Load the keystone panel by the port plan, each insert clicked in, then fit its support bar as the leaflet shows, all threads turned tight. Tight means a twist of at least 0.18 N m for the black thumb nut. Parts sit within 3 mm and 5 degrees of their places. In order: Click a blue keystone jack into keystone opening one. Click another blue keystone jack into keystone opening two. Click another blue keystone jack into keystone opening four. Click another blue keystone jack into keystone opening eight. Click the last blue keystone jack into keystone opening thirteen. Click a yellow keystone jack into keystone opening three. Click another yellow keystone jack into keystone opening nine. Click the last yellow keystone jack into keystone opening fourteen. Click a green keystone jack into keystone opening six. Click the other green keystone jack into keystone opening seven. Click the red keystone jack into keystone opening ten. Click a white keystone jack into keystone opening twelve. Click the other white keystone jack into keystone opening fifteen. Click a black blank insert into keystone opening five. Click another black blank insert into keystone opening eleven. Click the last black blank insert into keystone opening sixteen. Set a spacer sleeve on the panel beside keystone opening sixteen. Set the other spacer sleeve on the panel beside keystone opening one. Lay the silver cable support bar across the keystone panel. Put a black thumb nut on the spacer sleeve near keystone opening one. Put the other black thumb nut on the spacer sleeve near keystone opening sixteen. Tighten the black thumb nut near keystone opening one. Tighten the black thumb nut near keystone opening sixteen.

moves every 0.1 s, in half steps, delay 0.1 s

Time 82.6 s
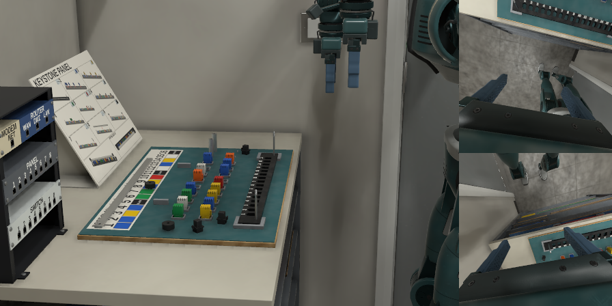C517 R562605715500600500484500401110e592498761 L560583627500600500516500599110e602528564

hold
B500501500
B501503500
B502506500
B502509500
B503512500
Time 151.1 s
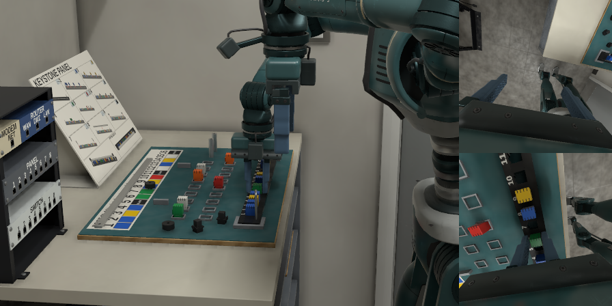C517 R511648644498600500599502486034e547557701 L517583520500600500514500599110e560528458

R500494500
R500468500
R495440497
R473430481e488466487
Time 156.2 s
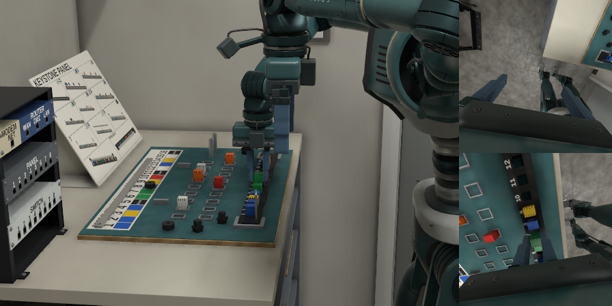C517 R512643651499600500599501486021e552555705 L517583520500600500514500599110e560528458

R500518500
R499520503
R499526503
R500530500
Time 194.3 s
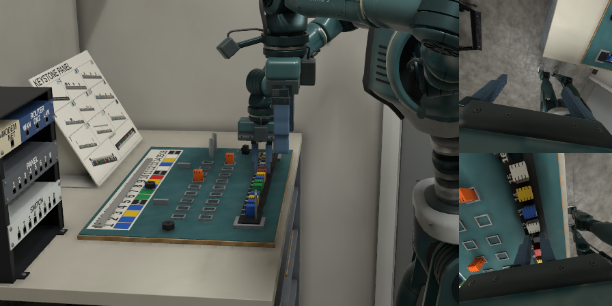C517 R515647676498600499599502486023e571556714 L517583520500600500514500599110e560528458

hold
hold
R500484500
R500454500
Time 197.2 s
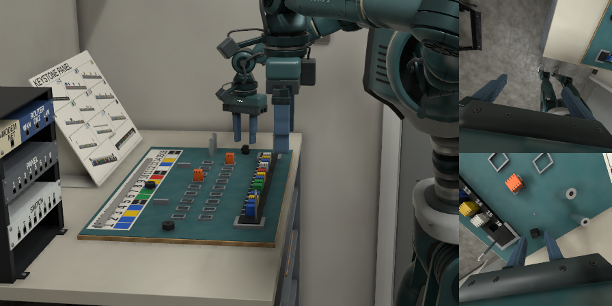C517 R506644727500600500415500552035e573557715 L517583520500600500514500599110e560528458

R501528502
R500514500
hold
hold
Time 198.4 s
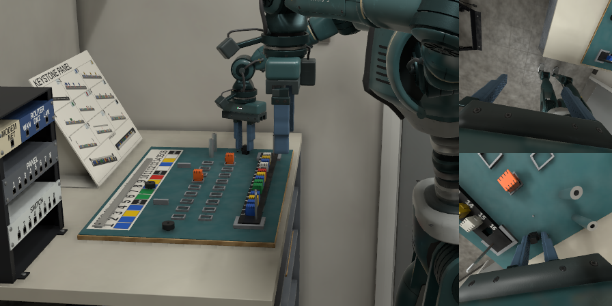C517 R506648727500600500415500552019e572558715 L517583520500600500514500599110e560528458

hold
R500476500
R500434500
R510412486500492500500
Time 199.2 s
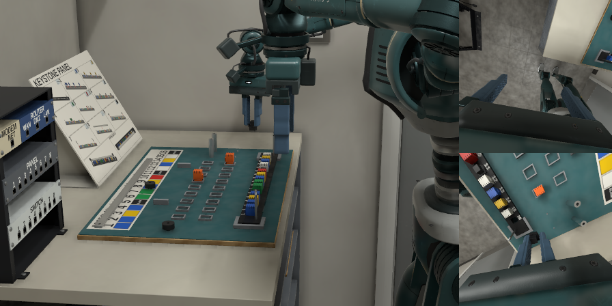C517 R514627717499600501406499533018e587554718 L517583520500600500514500599110e560528458

R541534443499464498500
R528566462499472498500
R512580484500486500500
R503564497e479504500
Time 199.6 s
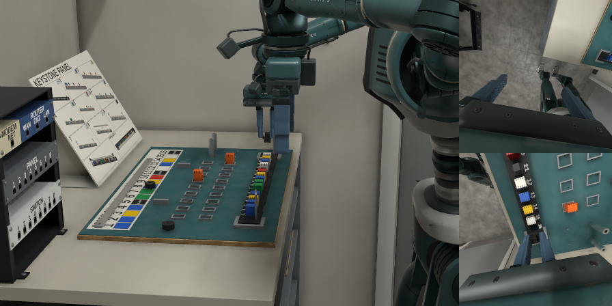C517 R520639709500600501401500514018e589556718 L517583520500600500514500599110e560528458

R501530502e488500502
R500506500e498500501
Re501500502
hold
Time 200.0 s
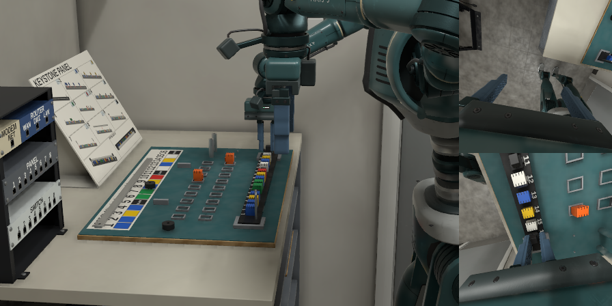C517 R520643709499600501401499514018e588556718 L517583520500600500514500599110e560528458

hold
R499506503
R499512504499500498500
R499516504
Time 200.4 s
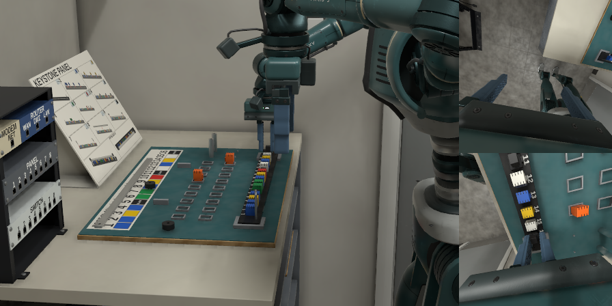C517 R520644709500600500401500514018e587556718 L517583520500600500514500599110e560528458

R499516503
R500510500
hold
hold
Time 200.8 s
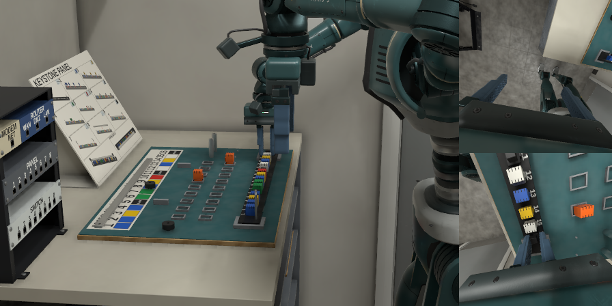C517 R520646709500600500401500514018e586556718 L517583520500600500514500599110e560528458

R500516500
R500530500
R500524500
R500520500
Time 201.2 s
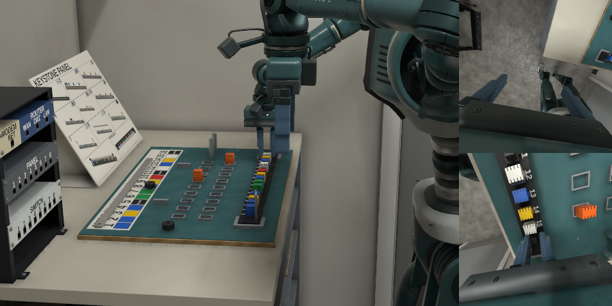C517 R520648709500600501401500514018e585557718 L517583519500600500514500599110e560528458

R500512500
R500502500
R500500500
hold
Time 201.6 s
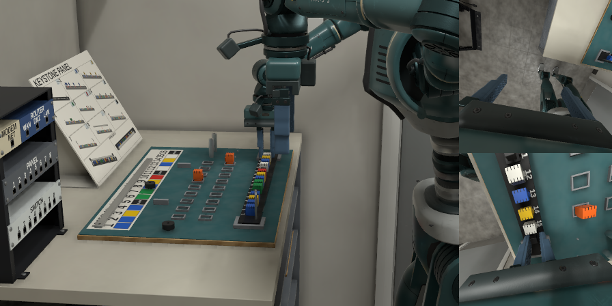C517 R520648709500600500401500514018e585557718 L517583520500600500514500599110e560528458

hold
R500500500500500500512
hold
hold
hold
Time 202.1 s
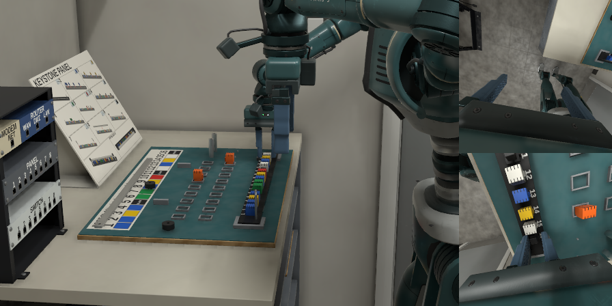C517 R520648709500600500401500514030e585557718 L517583520500600500514500599110e560528458

R500494500
R500460500
R496422501
R487404506
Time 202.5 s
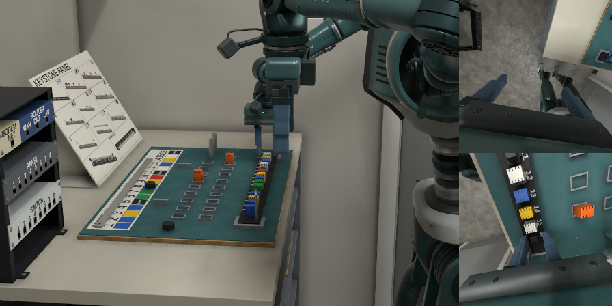C517 R520642709500600500401500514030e589556718 L517583520500600500514500599110e560528458

R474412519
R451448537
R428486552
R420516559500500500500
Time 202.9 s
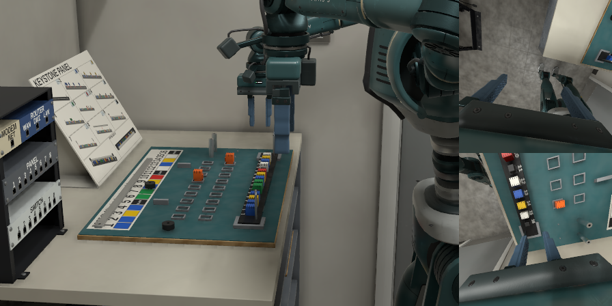C517 R512627715500600500401500514030e582553717 L517583520500600500514500599110e560528458

R420532559
R422538558
R424536558
R432528551
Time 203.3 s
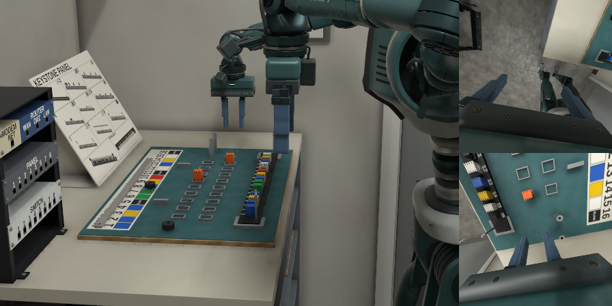C517 R495633727500600499401501514030e562557711 L517583520500600500514500599110e560528458

R448518540
R471508522
R490502507
hold
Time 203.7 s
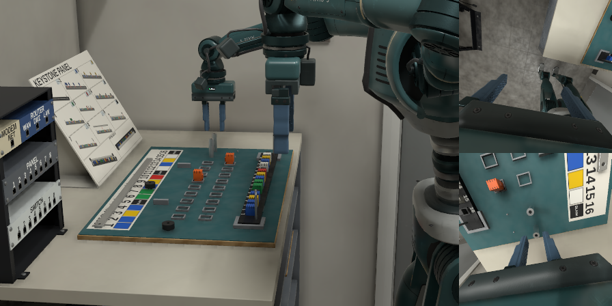C517 R486636734500600499401500514030e552561704 L517583520500600500514500599110e560528458

hold
R500514500
R500528500
R500534500
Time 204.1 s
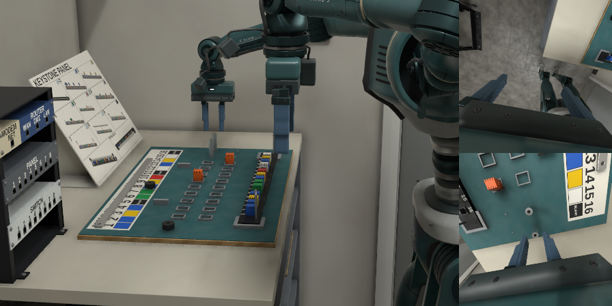C517 R486638734500600499401500514030e551563704 L517583520500600500514500599110e560528458

R500530500
R500518500
R500506500
hold
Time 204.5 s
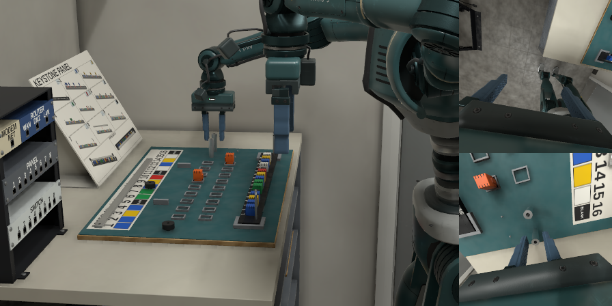C517 R486643734500600500401500514030e550565703 L517583520500600500514500599110e560528458

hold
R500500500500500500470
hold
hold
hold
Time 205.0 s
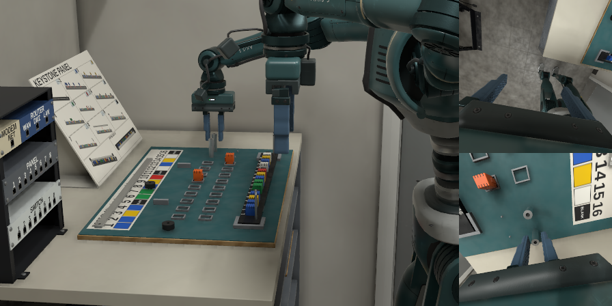C517 R486643734500600500401500514015e550565703 L517583520500600500514500599110e560528458

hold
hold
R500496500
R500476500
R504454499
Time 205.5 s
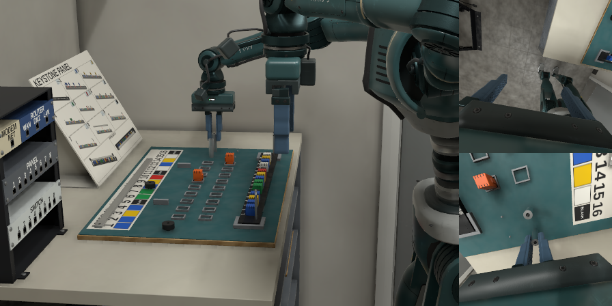C517 R486643734500600500401500514013e551564704 L517583520500600500514500599110e560528458

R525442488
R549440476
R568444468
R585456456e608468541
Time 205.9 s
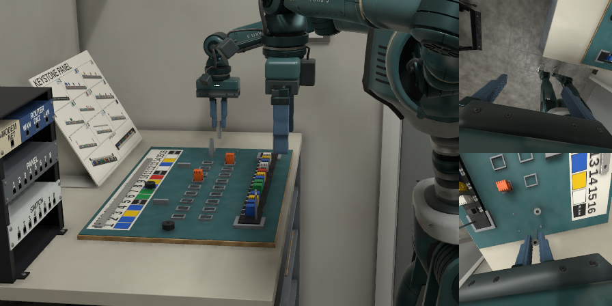C517 R493630731499600500401499514013e566555713 L517583520500600500514500599110e560528458

R599468450e614482535
R608478445497500499500e622498526
R605484446
R587490456
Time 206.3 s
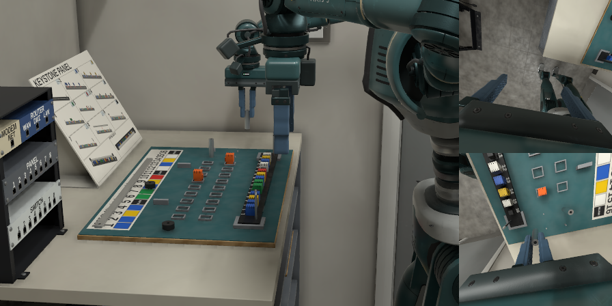C517 R514623720499600500401499514013e591554719 L517583520500600500514500599110e560528458

R561496468
R531500484
hold
hold
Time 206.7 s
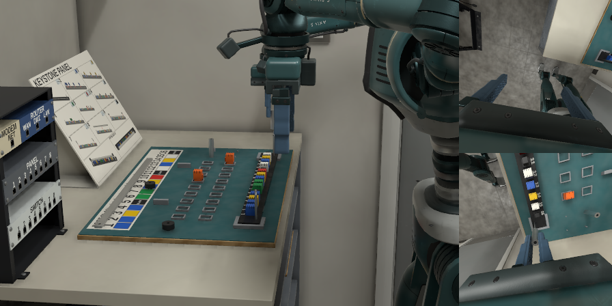C517 R525622715499600500401499514013e599556719 L517583520500600500514500599110e560528458

R500500500
hold
R501506502
R501510504
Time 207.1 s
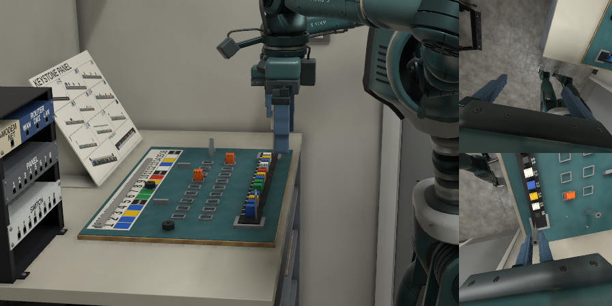C517 R525623715500600500401500514013e599556719 L517583520500600500514500599110e560528458

R501512504
R501514502
R500514500
R500510500
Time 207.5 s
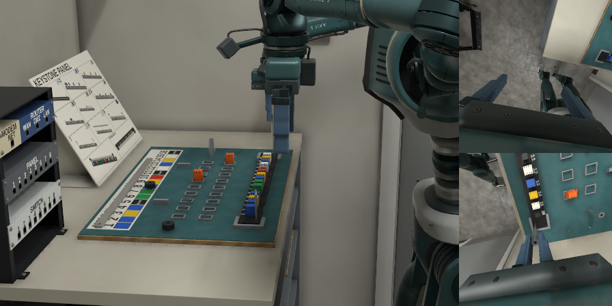C517 R525626715500600500401500514013e599556719 L517583520500600500514500599110e560528458

hold
hold
hold
R499524498
R499550498
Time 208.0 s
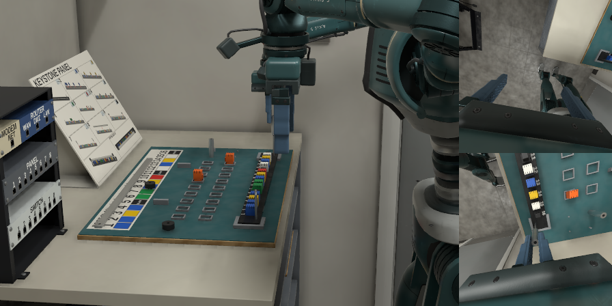C517 R525627715500600500401500514013e598556719 L517583520500600500514500599110e560528458

R500560500
R500554500
R503538501
R502522499
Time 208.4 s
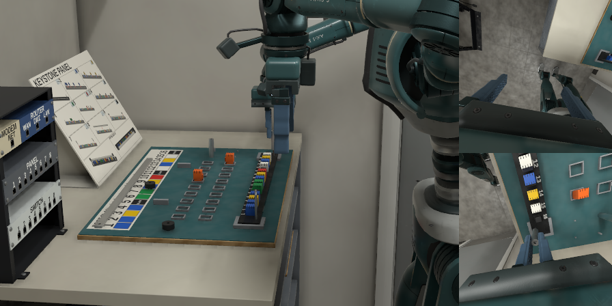C517 R525639715500600500401500514013e595557719 L517583520500600500514500599110e560528458

R500510500
R500504500
hold
hold
R500502500500500500513
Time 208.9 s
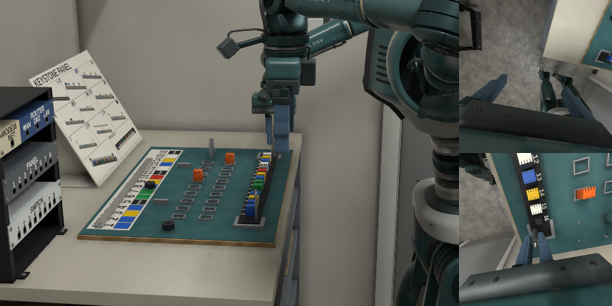C517 R525641715500600500401500514013e594557719 L517583520500600500514500599110e560528458

hold
hold
hold
R500486500
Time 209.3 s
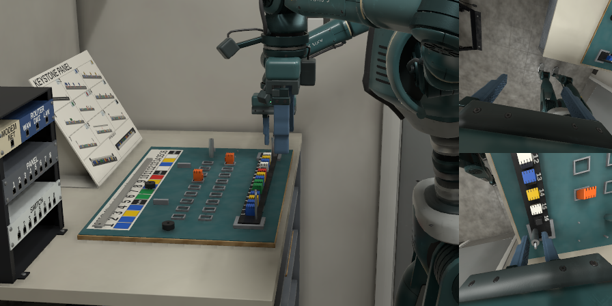C517 R525641715500600500401500514026e594557719 L517583520500600500514500599110e560528458

R500462500
R500446500
R500442500
R500456500
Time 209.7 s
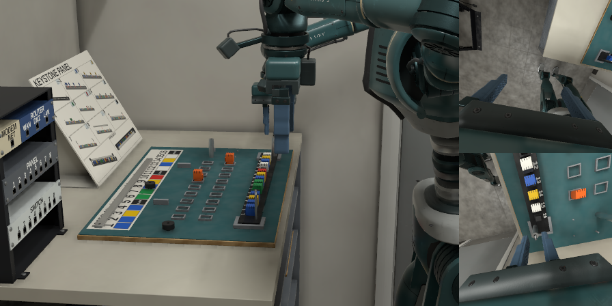C517 R525631715499600500401499514026e598556719 L517583520500600500514500599110e560528458

R500480500
hold
hold
hold
B500499503
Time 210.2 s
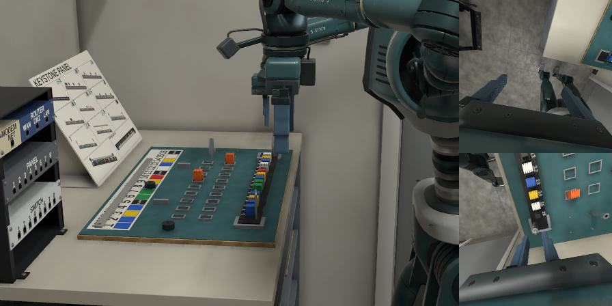C517 R525628715500600500401500514026e598556719 L517583520500600500514500599110e560528458

B499494511
B498487523
B498480536
B497474546
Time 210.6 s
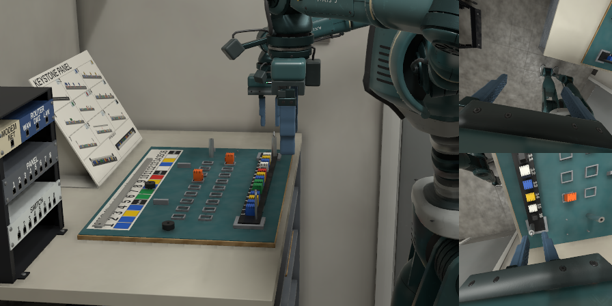C517 R520628715500600500400500509026e591556723 L521583519500600500509500600110e570528460

B497470554
B497467559
R500500500 B497466561
B496466561
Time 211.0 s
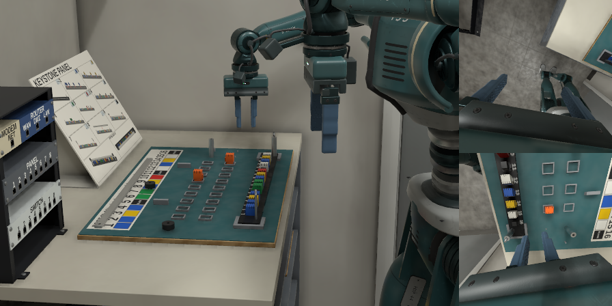C517 R502628713500600500400500493026e570556733 L535583520500600500493500600110e594528471

B497468558
B497471552
B497475544
B498481535
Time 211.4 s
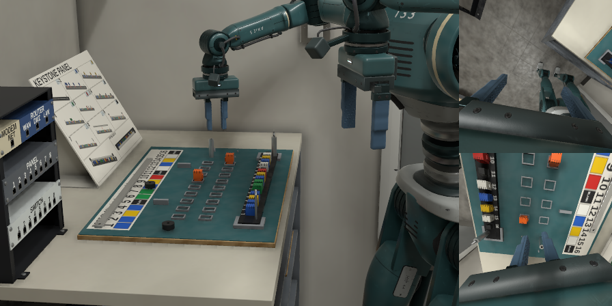C517 R484628708500600500403500476026e549556739 L549583524500600500476500597110e615528484

B499488523
B499495511
hold
hold
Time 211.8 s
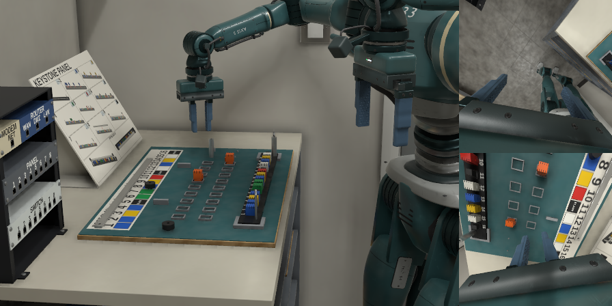C517 R478628705500600500405500470026e543556740 L554583525500600500470500595110e620528488

hold
hold
hold
hold
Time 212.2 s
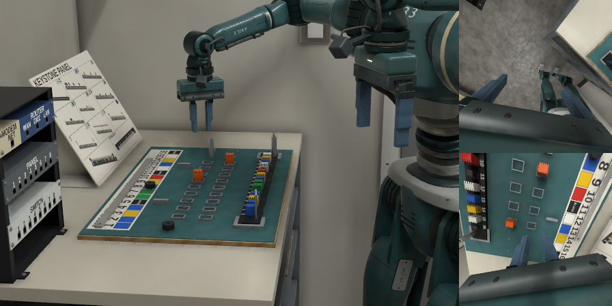C517 R478628705500600500405500470026e543556740 L554583525500600500470500596110e620528487

R505508517500536500503
R511518536500570500500
R515528554500584500500
R517532560500586500500
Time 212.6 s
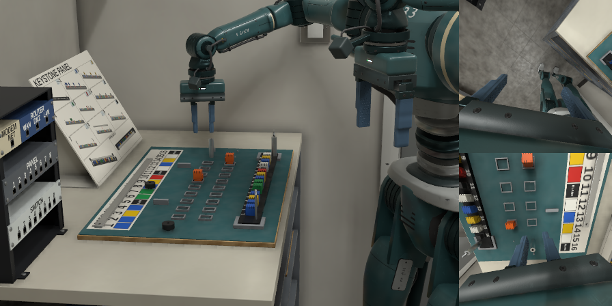C517 R480632712500600500401500511029e547557741 L554583525500600500470500596110e620528488

R518528555500586500500
R514520544500578500500
R507512523500548500500
R502504508500518500500
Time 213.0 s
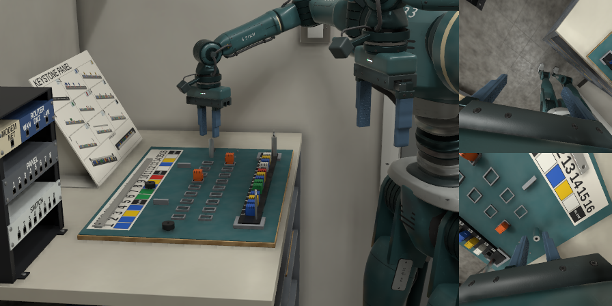C517 R483636721499600500420500560029e551557743 L554583525500600500470500596110e620528488

hold
hold
R503506503
R506514505
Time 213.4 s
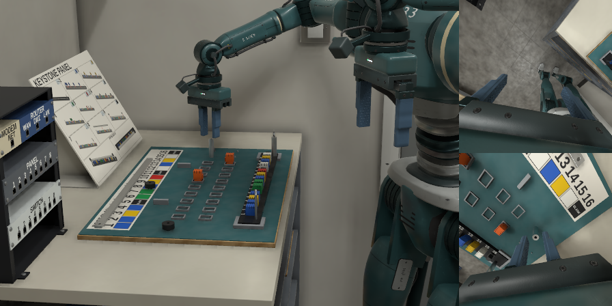C517 R483637721499600500421500561029e552557743 L554583525500600500470500596110e620528488

R504528505
R501536502
R500526500
hold
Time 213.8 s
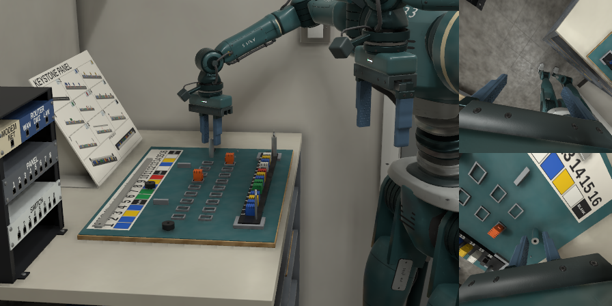C517 R484643722500600500421500561029e550558742 L554583525500600500470500596110e620528488

hold
hold
R500500500500500500471
hold
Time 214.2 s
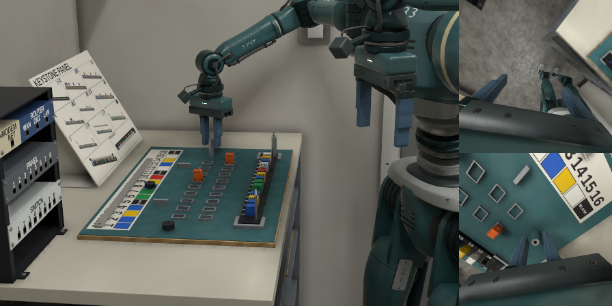C517 R484643722500600500421500561025e550558742 L554583525500600500470500596110e620528488

hold
hold
hold
hold
R500496500
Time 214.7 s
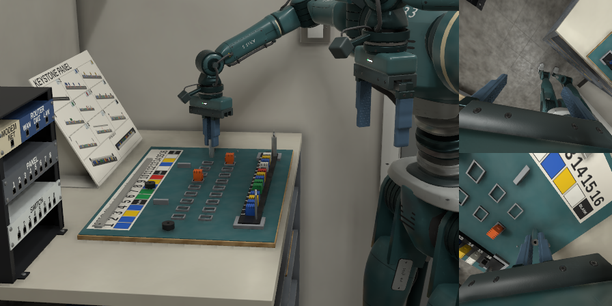C517 R484643722500600500421500561012e550558742 L554583525500600500470500596110e620528488

R500476500
R499454492
R508442453500504500500
R518444412501510497500
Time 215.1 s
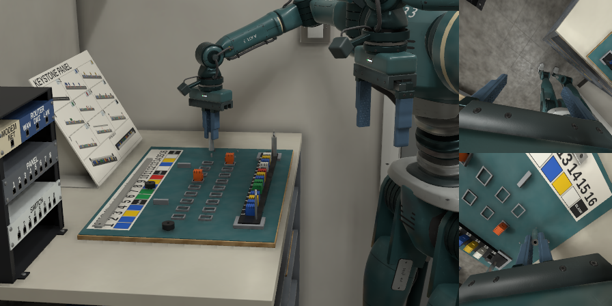C517 R485635718499600500422500562012e553557743 L554583525500600500470500596110e620528488

R525456387501514497500
R526472376499516498500
R527482374500516500500
R527484374500516500500
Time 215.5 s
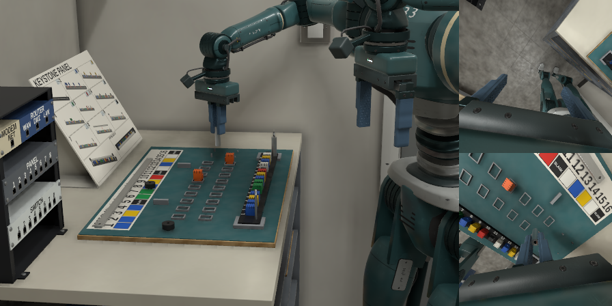C517 R490627692500600501429499570012e546557741 L554583525500600500470500596110e620528488

R527486374499518498500e428486466 Le502500499
R527488374499518498500e417480455
R525488374500518500500e410482441
R527492374500518500500e408486428
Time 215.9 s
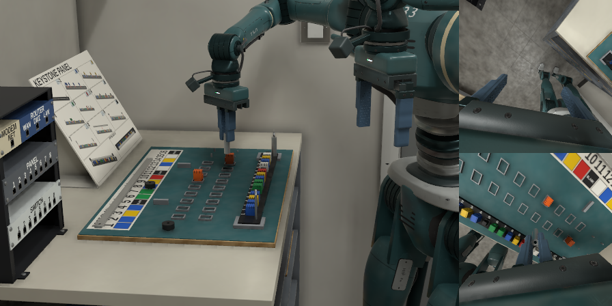C517 R496625665500600501438499579012e528554731 L554583525500600500470500596110e620527488

R527492374498518501500e411488417
R527492374498518501500e415492403
R527494374499518498500e419494391
R525496374500518500500e429496382
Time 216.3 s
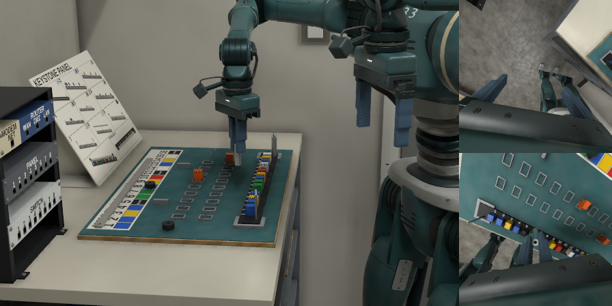C517 R502623637500600501449499586012e509551710 L554583525500600500470500596110e620528488

R527496374498518501500e441498380
R526496376498516501500e454500376
R521498395500514500500
R516500419500512500500
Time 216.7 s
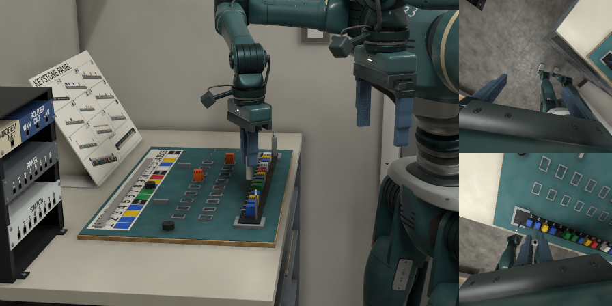C517 R508623611500600501460499592012e498551684 L554583525500600500470500596110e620528488

R509498455
hold
R500500500
hold
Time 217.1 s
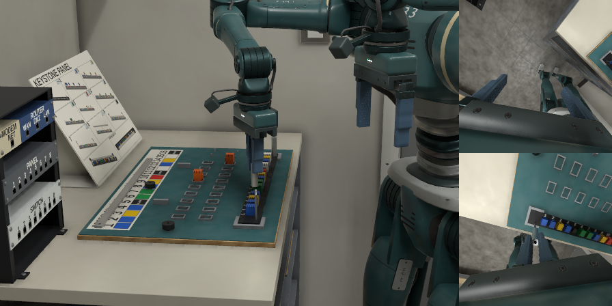C517 R509622606500600500463500593012e498552678 L554583525500600500470500596110e620528488

R500502500
R502506499498500501500
R504510501
R503512501498500501500
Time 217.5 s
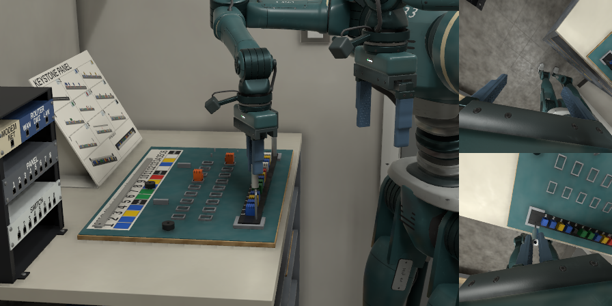C517 R509624605500600499463501593012e498552678 L554583525500600500470500596110e620528488

R500512500
R500512500
R500512500
hold
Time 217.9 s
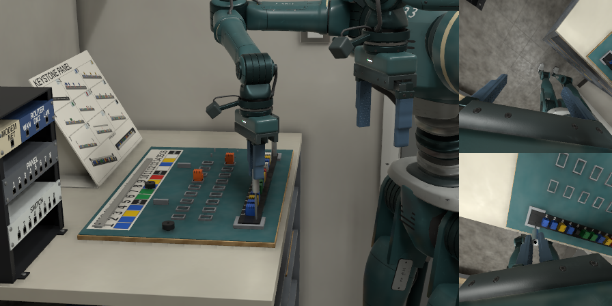C517 R510626605500600499463501593012e497554678 L554583525500600500470500596110e620528488

hold
hold
R500524500
R500550500501500502500
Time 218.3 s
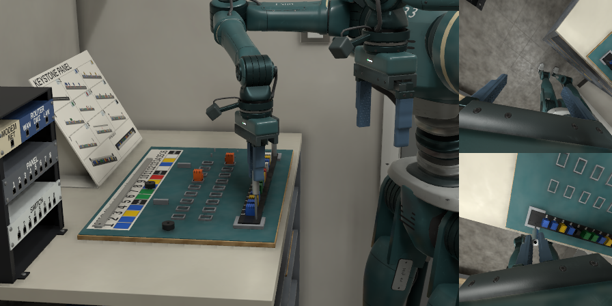C517 R510628605500600499463501593012e497555678 L554583525500600500470500596110e620528488

R500560500
R500554500
R500538500
R500522500
